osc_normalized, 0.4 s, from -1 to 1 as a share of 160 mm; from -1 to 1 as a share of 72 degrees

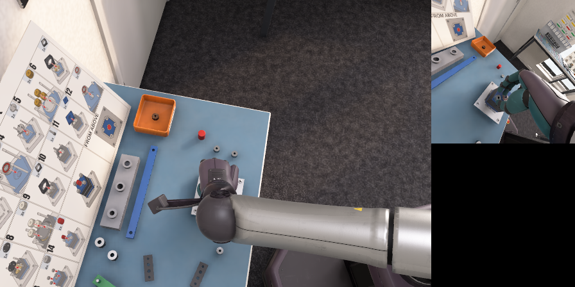R 492 -235 123, 0 1 -100, -26 -97 -1, 16, tips 14 31 125, 24 62 125, 6 62 125, -10 41 62, -22 40 57. Base. Camera 584 14 925, -15 -40 -91, -97 24 6

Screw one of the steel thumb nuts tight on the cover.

[0.000, 0.004, -0.001, 0.000, 0.002, 0.550, 0.65, 0.000, 0.000, 0.000, 0.000, 0.000, 0.000, 0.000, 0.000, 0.000, 0.000, 0.000, 0.012, -0.001, -0.001, 0.007, 0.000, 0.000, 0.000]
